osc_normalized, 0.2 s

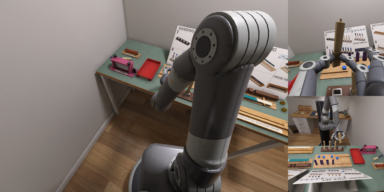R 603 47 195, 96 -28 -6, -29 -94 -19, 12, tips 0 -16 173, 30 95 176, 0 19 178, -30 94 176. Base. Camera 11 166 715, 57 8 -82, 13 -99 0

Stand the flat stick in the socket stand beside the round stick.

[-0.059, 0.085, -0.256, -0.213, 0.053, -0.052, 1.00, 0.000, 0.000, 0.000, 0.000, 0.000, 0.000, 0.000, 0.000, 0.000, 0.000, 0.000, 0.000, 0.000, 0.000, 0.000]
